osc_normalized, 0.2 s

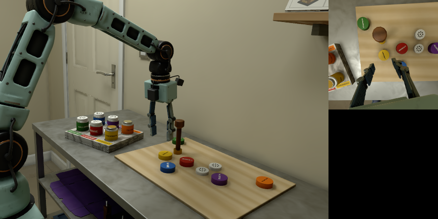R 544 30 112, 10 2 -99, 24 -97 0, 61. Base. Camera -78 -723 450, 62 74 -25, 77 -63 5

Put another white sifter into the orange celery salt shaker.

[0.143, -0.247, -0.032, 0.011, -0.007, -0.086, 0.12, 0.000, 0.000, 0.000]
